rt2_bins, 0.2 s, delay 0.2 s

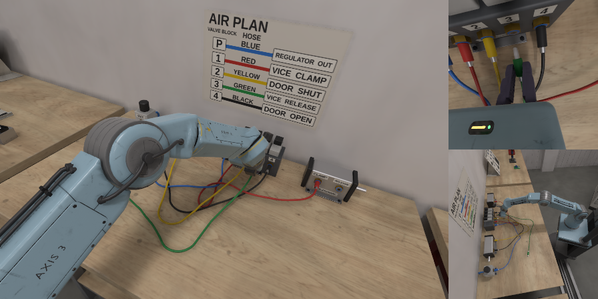R 810 168 65, 52 16 -84, 43 -90 10, 13. Base. Camera 326 -166 571, 56 57 -60, 76 -65 8

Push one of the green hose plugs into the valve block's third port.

0 128 128 128 128 128 128 255 128 128 128
